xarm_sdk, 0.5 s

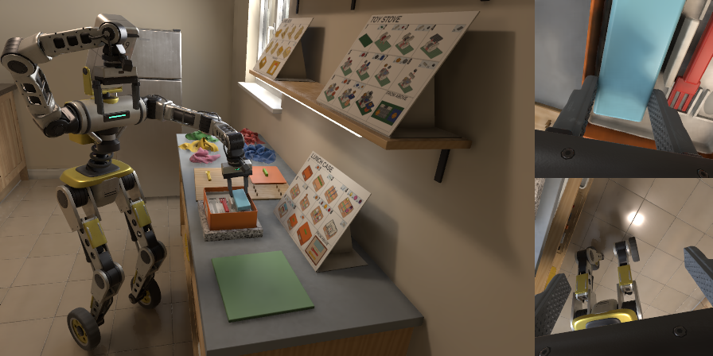R 422 -198 452, 0 0 -100, 0 -100 0, 110. L 596 180 107, 4 12 -99, -64 -76 -12, 49. Base. Camera 1403 -863 697, -51 78 -37, 82 57 7
right.set_servo_cartesian([421.8, -197.8, 452.3, -179.9, 0.0, 0.0])
right.set_gripper_position(850)
left.set_servo_cartesian([596.2, 180.3, 107.2, -173.3, 2.8, -40.1])
left.set_gripper_position(382)
base.move(0.0, 0.0, 0.0)

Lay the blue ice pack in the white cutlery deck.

right.set_servo_cartesian([421.6, -197.9, 452.4, -179.9, 0.0, 0.0])
left.set_servo_cartesian([596.7, 179.6, 95.6, -174.3, 0.5, -40.2])
left.set_gripper_position(336)
base.move(-0.3, 0.0, 0.0)
